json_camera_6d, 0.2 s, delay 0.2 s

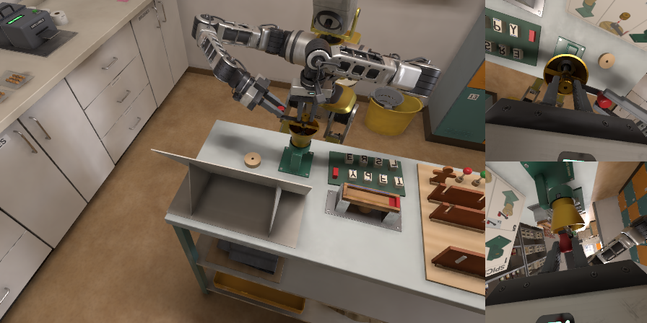R 118 -162 917, 82 55 16, 38 -72 57, 23. L 194 -139 901, 2 64 77, -99 -12 12, 27. Base. Camera 1713, -2 -63 -78
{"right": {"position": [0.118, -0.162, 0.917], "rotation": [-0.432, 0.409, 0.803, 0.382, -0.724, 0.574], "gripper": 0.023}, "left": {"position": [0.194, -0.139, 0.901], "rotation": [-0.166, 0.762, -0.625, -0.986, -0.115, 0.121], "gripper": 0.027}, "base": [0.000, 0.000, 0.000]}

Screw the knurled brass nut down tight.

{"right": {"position": [0.118, -0.161, 0.917], "rotation": [-0.435, 0.407, 0.804, 0.385, -0.723, 0.574], "gripper": 0.000}, "left": {"position": [0.196, -0.139, 0.901], "rotation": [-0.382, 0.722, -0.577, -0.924, -0.281, 0.260], "gripper": 0.000}, "base": [0.000, 0.000, 0.000]}
